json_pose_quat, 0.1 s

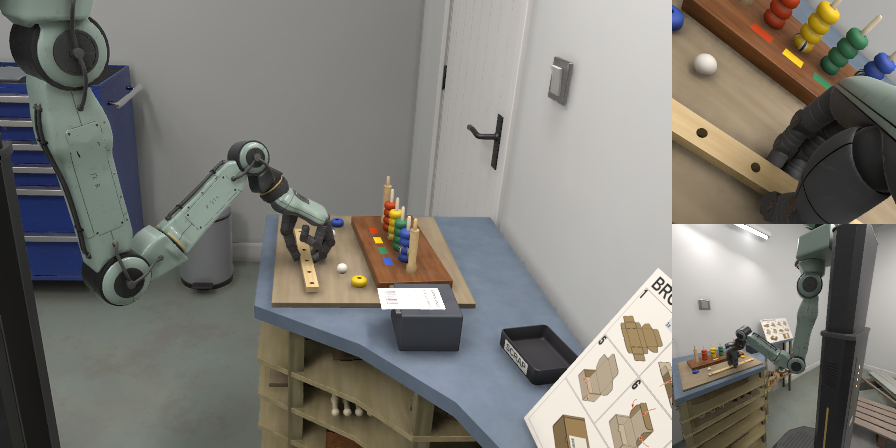R 480 236 851, 0 0 -100, 100 3 0, 20, tips 19 36 148, 31 75 150, 8 75 150, -13 52 67. Base. Camera 391 -1043 1474, 11 91 -39, 99 -10 4
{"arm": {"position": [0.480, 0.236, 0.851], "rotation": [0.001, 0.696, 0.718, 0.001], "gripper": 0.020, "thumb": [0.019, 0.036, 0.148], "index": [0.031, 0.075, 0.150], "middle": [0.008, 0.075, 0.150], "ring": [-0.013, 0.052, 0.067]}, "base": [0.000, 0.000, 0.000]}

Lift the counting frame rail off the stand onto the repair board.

{"arm": {"gripper": 0.022, "thumb": [0.019, 0.035, 0.148], "index": [0.031, 0.077, 0.150], "middle": [0.008, 0.076, 0.150]}}
